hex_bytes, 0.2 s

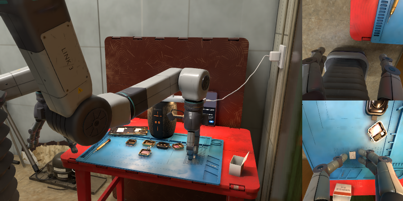R 129 397 749, 0 100 -1, 27 1 96, 26, tips 0 -22 145, 12 21 146, -12 21 147. L -306 358 724, -1 100 0, 96 0 -28, 126, tips 0 75 145, 12 -74 147, -12 -74 147. Camera 419, 0 28 96, 100 0 0

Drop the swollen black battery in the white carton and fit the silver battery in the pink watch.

7FC80181A800800800CBC800800800800800800800800800800800800800800800000800800800800800800800800800
